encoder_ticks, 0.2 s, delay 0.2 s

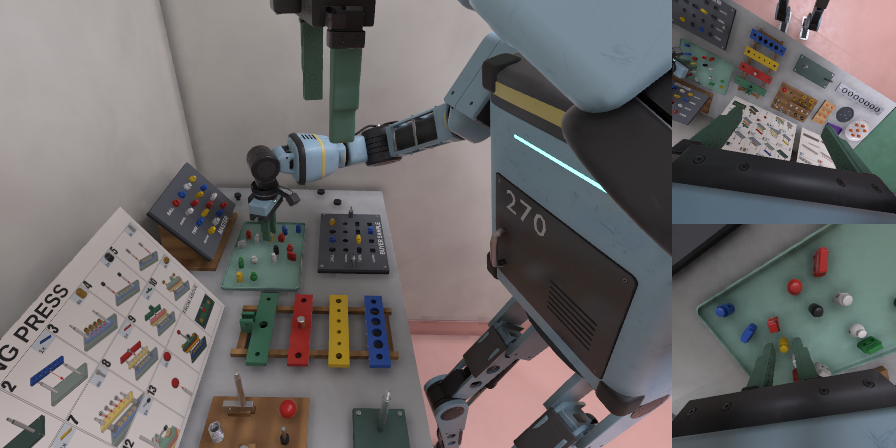R joints 46 51 -26 79 55 -91 36, 478 -485 31, 1 0 -100, 48 88 0, 26. L joints 135 4 -73 69 -69 115 -105, 432 -13 523, 0 0 -100, 0 100 0, 110. Torso joints 471. Base. Camera 511 327 632, -21 -78 -58, -97 25 2
2577,2626,1747,2951,2676,1015,2462,26,3586,2088,1212,2837,1264,3356,850,110,471,0,0,2048

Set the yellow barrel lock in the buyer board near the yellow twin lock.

2573,2623,1746,2946,2673,1023,2459,26,3586,2088,1212,2837,1264,3356,849,110,471,0,0,2048
